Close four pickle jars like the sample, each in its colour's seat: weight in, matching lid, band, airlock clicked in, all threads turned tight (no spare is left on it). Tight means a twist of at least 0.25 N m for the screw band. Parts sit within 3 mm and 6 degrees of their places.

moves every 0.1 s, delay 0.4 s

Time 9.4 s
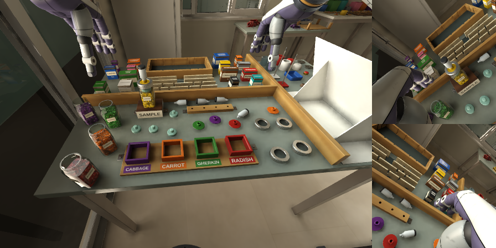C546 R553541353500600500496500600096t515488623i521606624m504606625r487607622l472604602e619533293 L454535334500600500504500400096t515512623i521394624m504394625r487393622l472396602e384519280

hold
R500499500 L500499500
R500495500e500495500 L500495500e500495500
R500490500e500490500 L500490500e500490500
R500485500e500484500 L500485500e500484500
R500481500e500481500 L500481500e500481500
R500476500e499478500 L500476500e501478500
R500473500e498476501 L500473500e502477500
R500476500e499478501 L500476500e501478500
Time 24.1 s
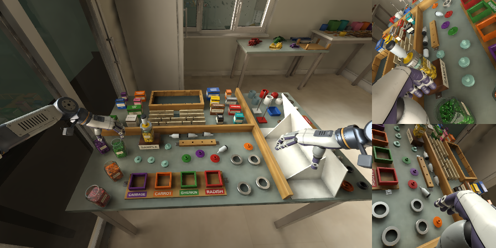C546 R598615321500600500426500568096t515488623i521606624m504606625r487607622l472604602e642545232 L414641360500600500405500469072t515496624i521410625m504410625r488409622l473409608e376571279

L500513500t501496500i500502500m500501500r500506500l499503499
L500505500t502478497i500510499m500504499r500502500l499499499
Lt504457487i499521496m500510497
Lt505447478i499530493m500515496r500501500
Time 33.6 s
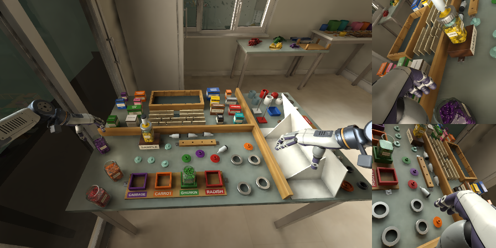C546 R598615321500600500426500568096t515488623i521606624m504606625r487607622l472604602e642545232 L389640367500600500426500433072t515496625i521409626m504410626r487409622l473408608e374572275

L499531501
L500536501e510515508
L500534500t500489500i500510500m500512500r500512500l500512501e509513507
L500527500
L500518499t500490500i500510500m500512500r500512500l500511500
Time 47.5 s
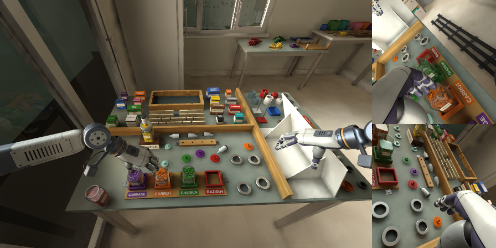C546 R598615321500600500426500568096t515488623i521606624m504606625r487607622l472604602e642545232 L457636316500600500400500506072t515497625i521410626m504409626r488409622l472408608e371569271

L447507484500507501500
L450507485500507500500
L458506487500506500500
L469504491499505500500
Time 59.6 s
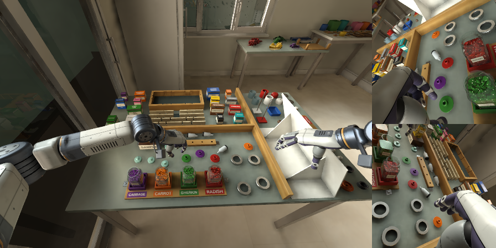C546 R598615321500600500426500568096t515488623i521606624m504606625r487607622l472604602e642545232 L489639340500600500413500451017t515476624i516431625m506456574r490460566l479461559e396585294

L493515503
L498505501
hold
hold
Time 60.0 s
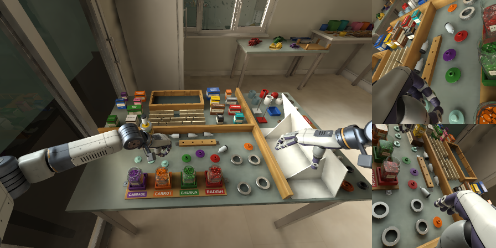C546 R598615321500600500426500568096t515488623i521606624m504606625r487607622l472604602e643545232 L476651345500600500424500435001t516465622i517441624m506456573r490460565l479461558e389588286

L500512500
L500523500
L500532500e507511499
L501531500t500494500i500504500e507511499
L501527500e506510499
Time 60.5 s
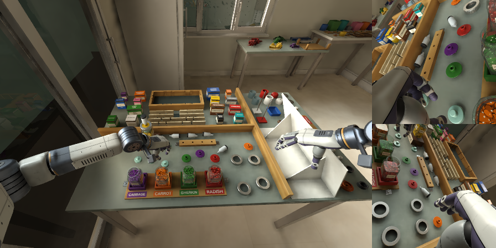C546 R598615321500600500426500568096t515488623i521606624m504606625r487607622l472604602e642545232 L474653346500600500426500433015t515475625i515432625m506456574r490460566l479461559e389590285

L500519499t500494500i500504500e504508498
L499509500t500495500i500504500e502504499
Lt500495500i500504500e501502499
Lt499495500i500504500
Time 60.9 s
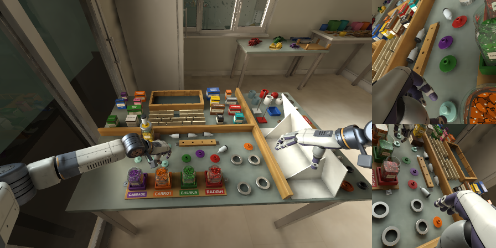C546 R598615321500600500426500568096t515488623i521606624m504606625r487607622l472604602e642545232 L474664346500600500426500433014t515474625i515433625m506456574r490460566l479461559e391594284

Li500505500
Lt500496499i500503499
Lt501490496i501509497m500500498r500499498l500500499
Lt502484493i503514494m500500497r500500497l501500497
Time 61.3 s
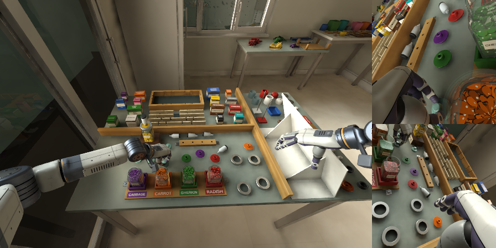C546 R598615321500600500426500568096t515488623i521606624m504606625r487607622l472604602e642545232 L474669346500600500426500433004t515466625i515438625m506456574r490460566l479461559e392596284

L501492500t502483493i503516494m500500497r500500497
L503479498t502483494m500500497r500500497
L508464495m500500497r500500497l501499498
L513456490m500500497r500500497l501500498
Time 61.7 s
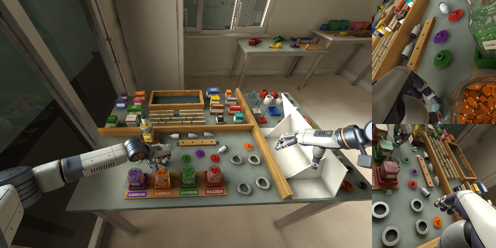C546 R598615321500600500426500568096t515488623i521606624m504606625r487607622l472604602e642545232 L474669346500600500426500433002t515465625i515439625m506456574r490460566l478461559e392596284

L519453485m500500497r500500497l500500498e497487507
L524455481500499500500m500500497r500500497l500500498e502489510
L530460478
L533464476500500500500m500500497r500499498l500499498
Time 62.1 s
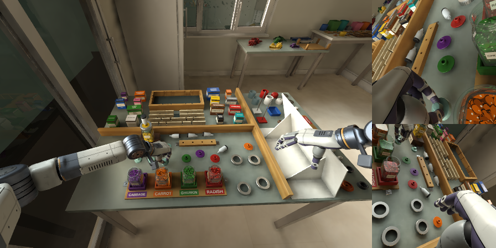C546 R598615321500600500426500568096t515488623i521606624m504606625r487607622l472604602e642545232 L476662345500600500426500433001t515464624i516440625m506456570r490460562l479461556e391594284

L536469474
L537476472
L534484474m500499498r499499499l500499499
L529491478
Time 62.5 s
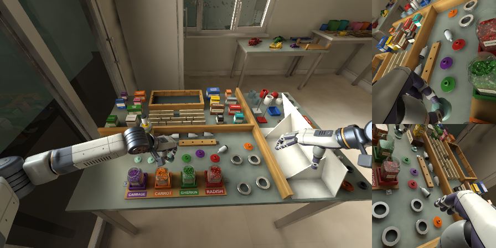C546 R598615321500600500426500568096t515488623i521606624m504606625r487607622l472604602e642545232 L485644338500600500427500432001t515464624i516440625m507456566r490460559l479460553e391590288

L519497486
Lt503484494r500499499
hold
hold
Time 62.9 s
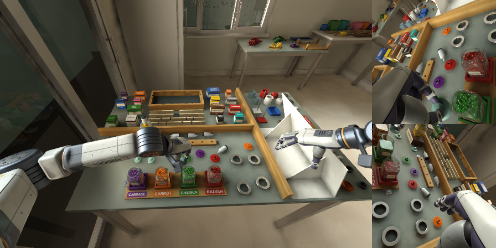C546 R598615321500600500426500568096t515488623i521606624m504606625r487607622l472604602e642545232 L499633327500600501426500432001t515464624i516440625m507456564r490459557l479459552e400591294

L500500500
L501502500
L501509499
L500517499
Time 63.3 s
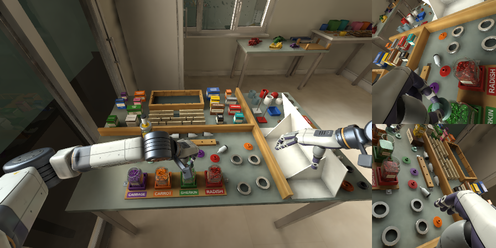C546 R598615321500600500426500568096t515488623i521606624m504606625r487607622l472604602e642545232 L504632323500600500426500432001t516464624i516440625m507455563r490458556l478459551e404593296

L499521499
L499520500e499506495
L500517500e500504496
L500514500e500504497
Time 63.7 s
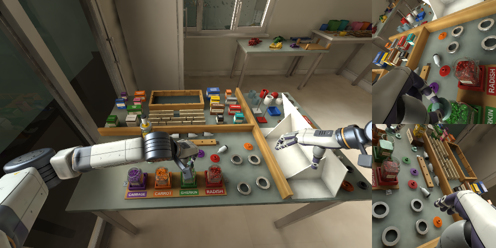C546 R598615321500600500426500568096t515488623i521606624m504606625r487607622l472604602e642545232 L504634323500600500426500432001t516464624i516440625m507455563r490458556l478459551e404594295

L501508500
hold
L500500500
hold
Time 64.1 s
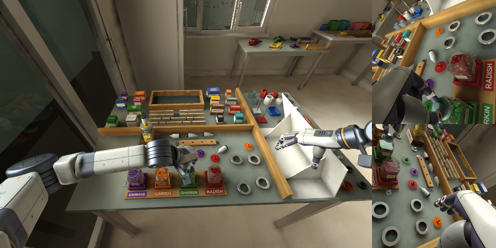C546 R598615321500600500426500568096t515488623i521606624m504606625r487607622l472604602e642545232 L504642323500600500426500432001t516464624i516440625m507455563r490458556l478459551e404597293

hold
L500499500t502492498i501508498
Lt500499500i500501500
L500498500t500502500i500498500
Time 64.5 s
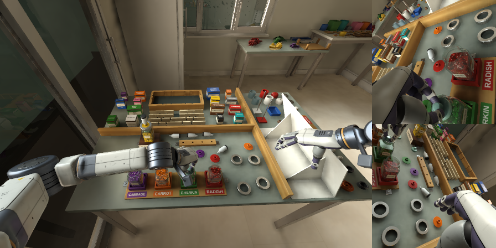C546 R598615321500600500426500568096t515488623i521606624m504606625r487607622l472604602e642545232 L504644323500600500426500432001t516464624i516440625m507455563r490458556l478459551e404597293

Lt500504500i500496500
hold
hold
Lt500502500i500501500
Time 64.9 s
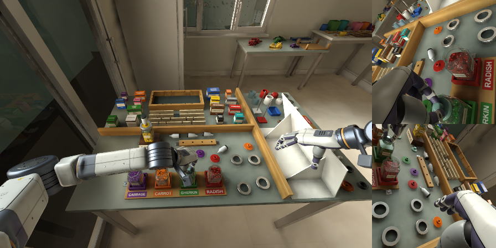C546 R598615321500600500426500568096t515488623i521606624m504606625r487607622l472604602e642545232 L504644323500600500426500432002t516464624i516439625m507455563r490458556l478459551e404597293

Lt500502500
Lt500503500
L495496503t499509500i499497500m500501504r500501502l500501501
L485489509t499510500i499496500m500501506r500502506l500502505
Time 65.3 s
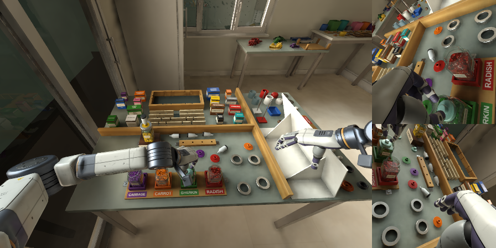C546 R598615321500600500426500568096t515488623i521606624m504606625r487607622l472604602e642545232 L504643323500600500426500432007t516467624i516436625m507455563r490458556l478459551e404597293

L470486517t499510501i499496500m500503506
L457491524t500503501m500500506
L450498529t500499500m500500505r500500502l501500502
L448503530t500497500r500500502
L449507530r500500502l501500502
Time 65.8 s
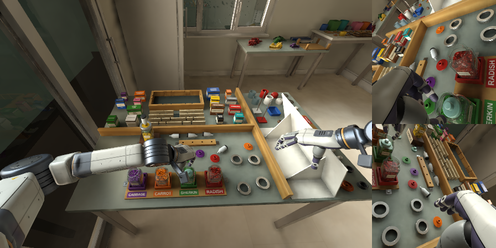C546 R598615321500600500426500568096t515488623i521606624m504606625r487607622l472604602e642545232 L500641325500600500426500433016t515475624i515433625m507456567r490460560l478460554e401595292

L450511529m499500502r500500502l500500502e477484484
L452516528r500500502
L454522527l500500502
L461526522
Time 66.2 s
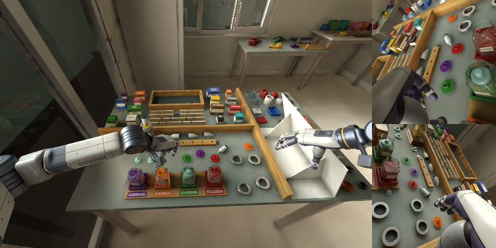C546 R598615321500600500426500568096t515488623i521606624m504606625r487607622l472604602e643545232 L481640337500600500426500433016t515476624i515432625m507457573r490460563l479461557e389588286

L472526516
L484520509500500500500
hold
hold
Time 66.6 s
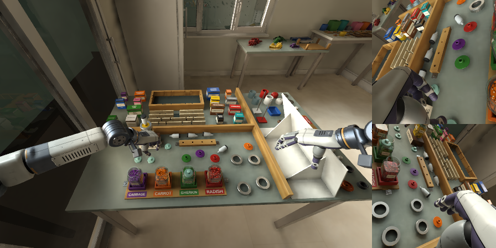C546 R598615321500600500426500568096t515488623i521606624m504606625r487607622l472604602e642545232 L462647348500600500426500433016t515475624i515432625m506457574r490460566l478461559e382583281

L501500500
hold
L500502500
L500511500
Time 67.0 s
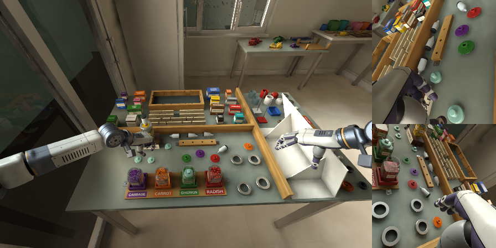C546 R598615321500600500426500568096t515488623i521606624m504606625r487607622l472604602e642545232 L456654351500600500426500433016t515475624i515432625m506457574r490460566l478461560e381585279

L500521500
L500529500
L500530500t500495500i500505500
L500526500
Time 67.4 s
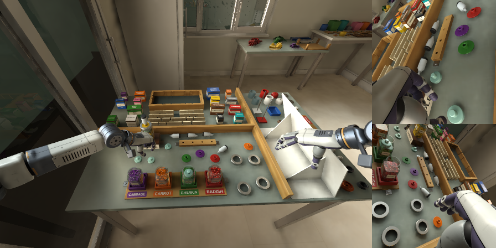C546 R598615321500600500426500568096t515488623i521606624m504606625r487607622l472604602e642545232 L456654351500600500426500432016t515475624i515432625m506457574r490460566l478461560e381585279

L500519500t500495500i500505500
L500509500t500495500i500505500
Lt500496500i500505500
L500500500t500496500i500506500
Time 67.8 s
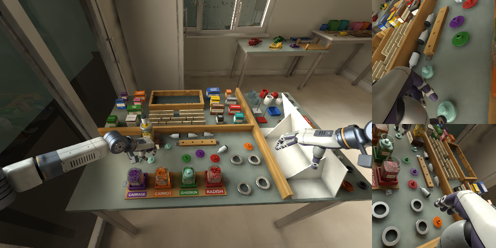C546 R598615321500600500426500568096t515488623i521606624m504606625r487607622l472604602e642545232 L456665351500600500426500432012t515473624i515434626m506457574r490460566l478461560e384589279

Lt500495500
Lt500497499i500504499
Lt501490496i502510496m500500498r500500498l500500498
R500500500 Lt502484494i503516493m501500497r500500497l501500497
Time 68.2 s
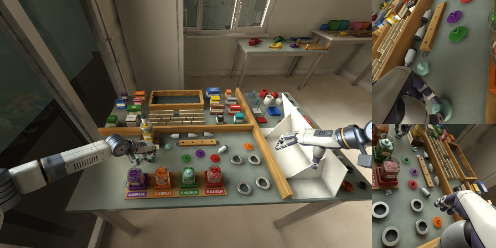C546 R598615321500600500426500568096t515488623i521606624m504606625r487607622l472604602e642545232 L456669351500600500426500433004t515468625i515440626m506457574r490460566l478461560e385591279

L501493499t502483494i503516494
L502479497t502483494m500500497r500500497l501499497e494488501
L504465494m500500497r500500497
L508456489m500500497l500500498
L512453482i502517494m500500497r500500497l500500498
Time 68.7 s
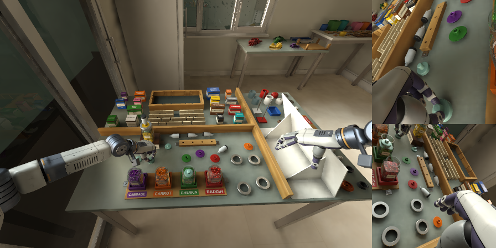C546 R598615321500600500426500568096t515488623i521606624m504606625r487607622l472604602e642545232 L456669351500600500426500432002t515466624i516442625m506457573r490460564l479461558e385591279

L516454477
L519459472t502484495m500500497r500499497l500499498
L522463468499501500500
L524469465i503516493m500500497l500499498
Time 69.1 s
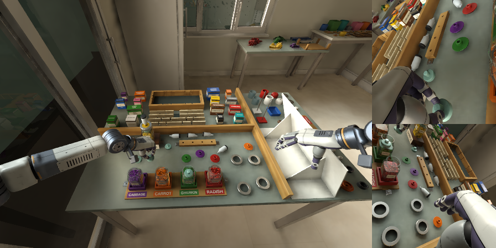C546 R598615321500600500426500568096t515488623i521606624m504606625r487607622l472604602e642545232 L458657348500600500426500432001t515465624i516442626m506456569r490460561l479460555e382586279

L524475464m500500497r500499499l500499498
L523483466
L519491473
L513497482m500499499r499499499e504502504
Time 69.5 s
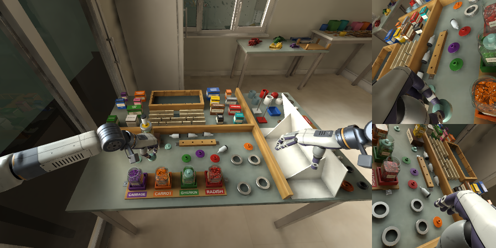C546 R598615321500600500426500568096t515488623i521606624m504606625r487607622l472604602e642545232 L465640338500600500426500433001t515466624i516442626m507456566r490459558l478459553e378582277

L506500492e501498503
Le500499501
L500500500
hold
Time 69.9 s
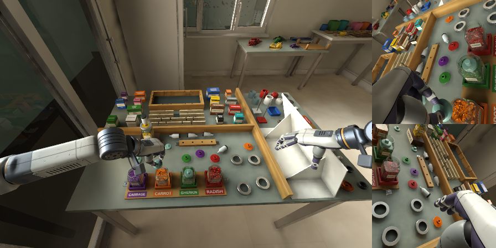C546 R598615321500600500426500568096t515488623i521606624m504606625r487607622l472604602e642545232 L474632324500600500426500433002t515466624i516442625m507456563r490458557l478458551e379582277

L500501500
L500509499
L500517499
L500522499
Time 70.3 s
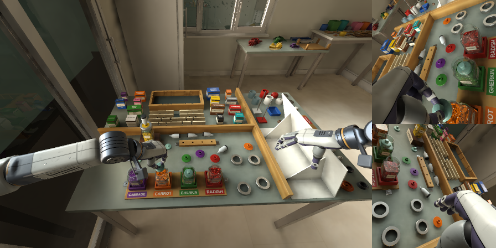C546 R598615321500600500426500568096t515488623i521606624m504606625r487607622l472604602e642545232 L475632322500600500426500433002t515466624i516442625m507455563r490458556l478458551e379582278

L500521500
L500518500
L500514500
hold
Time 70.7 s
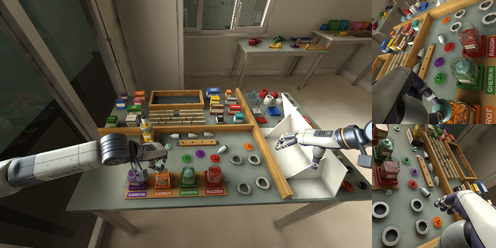C546 R598615321500600500426500568096t515488623i521606624m504606625r487607622l472604602e642545232 L475636322500600500426500433002t515466624i516442625m507455563r490458556l478458551e379584277

L500503500
hold
L500500500
hold
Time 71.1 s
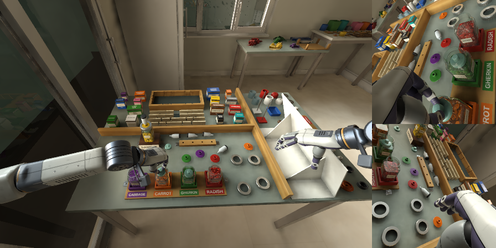C546 R598615321500600500426500568096t515488623i521606624m504606625r487607622l472604602e642545232 L475643322500600500426500433002t515466624i516442625m507455563r490458556l478458551e380587276

Lt501491498i501508498
L500499500t499500500i500501500
Lt500502500i500498500
Lt500504500i500496500
L500499500t501504500
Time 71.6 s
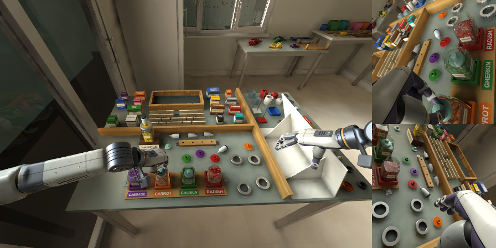C546 R598615321500600500426500568096t515488623i521606624m504606625r487607622l472604602e642545232 L475644322500600500426500433002t515466624i516442625m507455563r490458556l478458551e380587276

hold
Lt500504500i499498500
Lt500504500i499498499
hold
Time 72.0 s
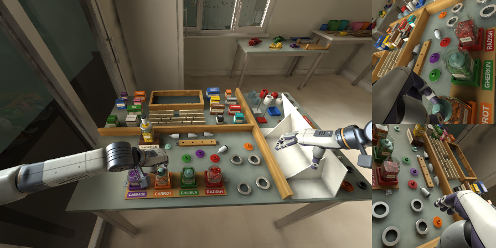C546 R598615321500600500426500568096t515488623i521606624m504606625r487607622l472604602e642545232 L475644322500600500426500433006t515468624i516439626m507455563r490458556l478458551e380587276

L499499501t500508500i499494499m500500502r500501502l500501501
L492494506t500508500i499493500m500501505r500501504l500502504
L484489512t500509501i499492501m500501504l501503504
L472492521t500505501i500496501m500501507r500501506l501501505
L465499528t500499501i500500501m500500504
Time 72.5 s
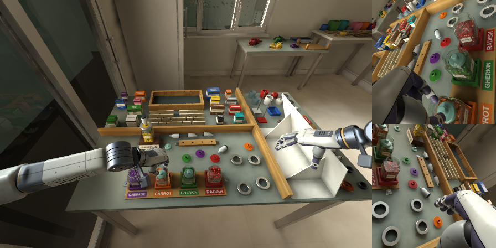C546 R598615321500600500426500568096t515488623i521606624m504606625r487607622l472604602e642545232 L475643322500600500426500433009t515470624i515437625m507455563r490458556l478458551e380587276

L461506532t500496500i500502500m500499504r500501505l500500503
L460510533m500500502r500500502
L462513531i500502500m499500502r500500502l500500502
L462515531501499500500m499500502e497493499
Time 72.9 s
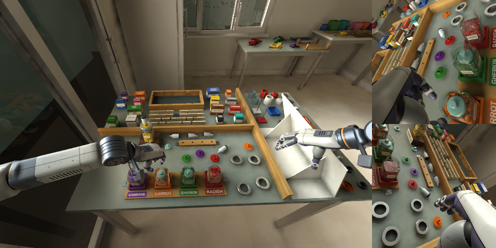C546 R598615321500600500426500568096t515488623i521606624m504606625r487607622l472604602e642545232 L468641328500600500426500433021t515479624i515429625m507457569r490460562l478461556e376582274

L464517529m500500502l501500501e499497500
L466519527m500500502e502501503
L474519520
L482515514
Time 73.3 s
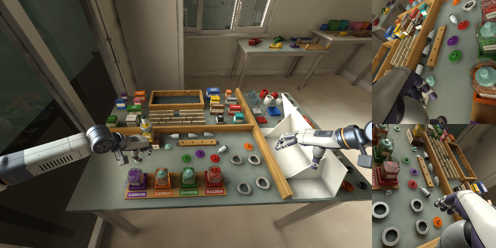C546 R598615321500600500426500568096t515488623i521606624m504606625r487607622l472604602e642545232 L454644339500600499426500433016t515475624i515431625m507457572r490460565l478461558e374579272

L491509507
hold
L500500500
hold
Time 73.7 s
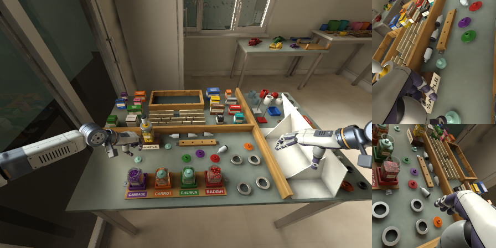C546 R598615321500600500426500568096t515488623i521606624m504606625r487607622l472604602e642545232 L440651350500600500426500432016t515475624i515431626m506457574r490460566l479461559e375579272

hold
L500511500
L501523500500500501500
L501532500
L501531501t500496500i500506500
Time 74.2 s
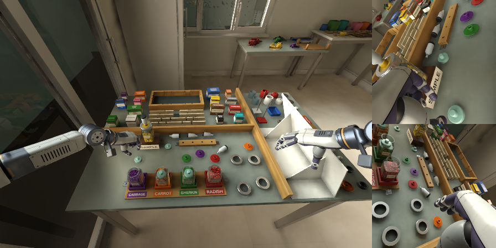C546 R598615321500600500426500568096t515488623i521606624m504606625r487607622l472604602e642545232 L438653352500600500426500432016t515475624i515431626m506457574r490460566l479461559e375580273

L500526500
L500518500t500496500i501506500
L500509500500500500500t500496500i501506500
L500503500t500496500i501506500
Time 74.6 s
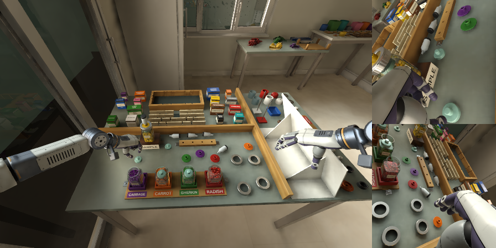C546 R598615321500600500426500568096t515488623i521606624m504606625r487607622l472604602e642545232 L438661352500600500426500433016t515475624i515431626m506457574r490460566l479461559e377583274

Lt500496500i500505500
Lt500496500
Lt500497499i500505498
Lt501491497i502511496m500500497r500500498l500500498
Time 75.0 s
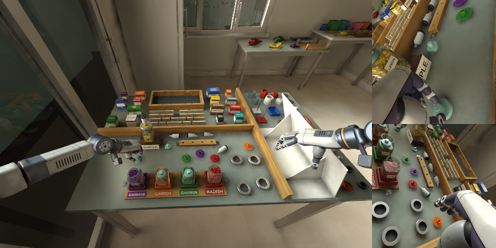C546 R598615321500600500426500568096t515488623i521606624m504606625r487607622l472604602e642545232 L438669352499600500426500432008t515470624i516438626m506457574r490460566l479461559e379587274

Lt501485494i503517493r500500497
L500493499500501500500t502483494m500500497l501500497
L501479498500502500500i503517494m500500497r500500497
L502464495500503500500m500500497r500500497l501499498
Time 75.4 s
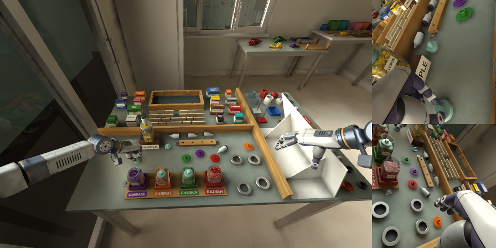C546 R598615321500600500426500568096t515488623i521606624m504606625r487607622l472604602e642545232 L438669352499600500426500433004t515468625i516442626m506457574r490460566l479461559e379587275

L502454491500504500500m500500497l500500498
L504451485500504500500m500500497r500500497l500500498e485475490
L505452479500505500500
L508454473499505499500m500500497r500499497l500499498
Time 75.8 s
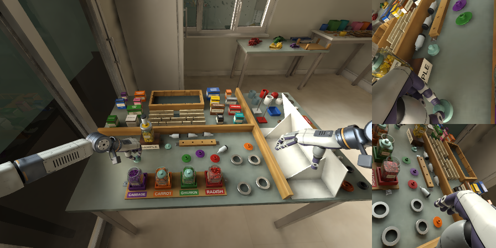C546 R598615321500600500426500568096t515488623i521606624m504606625r487607622l472604602e642545232 L439664351499600500425500434002t515467624i516443626m506456570r490460562l479461556e378586274

L509460467499505499500
L511468462499505500500m500500497r500499498l500499498
L512477457500505500500
L511488460500505499500
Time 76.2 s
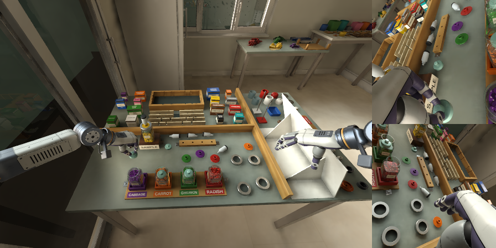C546 R598615321500600500426500568096t515488623i521606624m504606625r487607622l472604602e642545232 L440645344499600501421500439002t515467624i516444626m506456567r490460559l479461554e372577270

L509496467499504499500m500499498r500499499l500499499
L506501478
hold
L501501498r499499499
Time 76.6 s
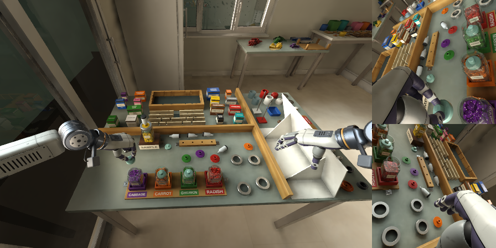C546 R598615321500600500426500568096t515488623i521606624m504606625r487607622l472604602e642545232 L445633329500600501417500444002t515467624i516444626m506456564r490459557l478459552e367570261

hold
hold
L500509500
L500518501
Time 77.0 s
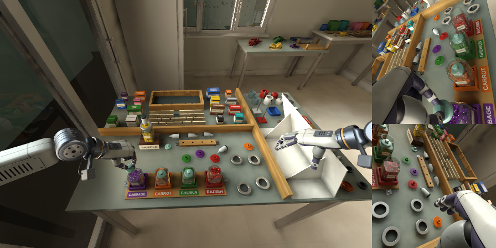C546 R598615321500600500426500568096t515488623i521606624m504606625r487607622l472604602e642545232 L447632321500600500416500447003t515467624i516444626m506455562r490458556l478458551e365569257

L500523501
L500520501
L500518500
L501514499
L500508499
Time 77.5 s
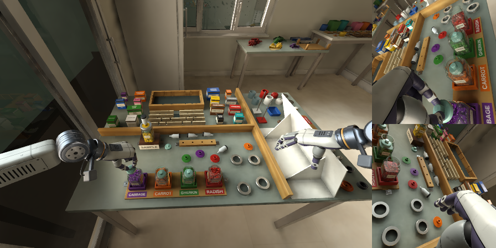C546 R598615321500600500426500568096t515488623i521606624m504606625r487607622l472604602e642545232 L447636321500600500415500447003t515467624i516444626m506455562r490458556l478458551e366570257

L500503500
hold
hold
hold
